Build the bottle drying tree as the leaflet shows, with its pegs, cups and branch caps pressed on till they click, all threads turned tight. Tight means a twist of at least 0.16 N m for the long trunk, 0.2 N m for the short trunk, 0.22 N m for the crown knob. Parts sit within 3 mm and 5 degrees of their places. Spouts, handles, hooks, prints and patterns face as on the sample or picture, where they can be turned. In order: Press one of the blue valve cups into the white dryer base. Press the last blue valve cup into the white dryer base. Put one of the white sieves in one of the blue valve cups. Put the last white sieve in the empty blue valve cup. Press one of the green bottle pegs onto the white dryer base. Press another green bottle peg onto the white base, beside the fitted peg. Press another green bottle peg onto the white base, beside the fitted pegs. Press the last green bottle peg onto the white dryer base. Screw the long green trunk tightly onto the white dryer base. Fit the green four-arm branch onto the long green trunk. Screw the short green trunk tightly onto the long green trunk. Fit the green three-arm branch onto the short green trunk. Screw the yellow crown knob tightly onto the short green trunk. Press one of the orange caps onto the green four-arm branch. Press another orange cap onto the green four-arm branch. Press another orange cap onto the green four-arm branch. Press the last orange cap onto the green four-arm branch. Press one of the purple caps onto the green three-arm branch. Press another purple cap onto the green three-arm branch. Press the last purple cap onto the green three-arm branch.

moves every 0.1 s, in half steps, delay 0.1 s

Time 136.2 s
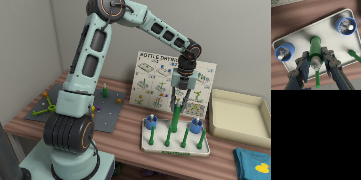C535 R556647433500600500598500480029e481538406

hold
R502496499500504500523
hold
hold
hold
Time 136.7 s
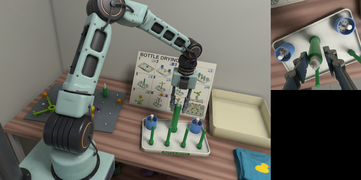C535 R556646432500600500598500479050e481538406

R497502499500502500500
hold
R498496501
R499476503
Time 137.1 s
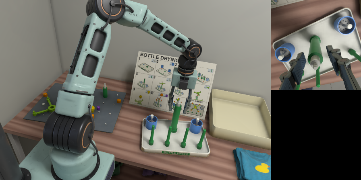C535 R556646432500600500598500478052e481538406

R498450501
R496426500500498500500
R488410503500496500500
R471412506500490500500
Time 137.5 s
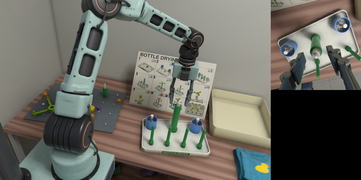C535 R555631433501600500598500480052e477533400

R454422509500482500500
R433448512499474503500
R414478516499468503500
R405504519498464501500
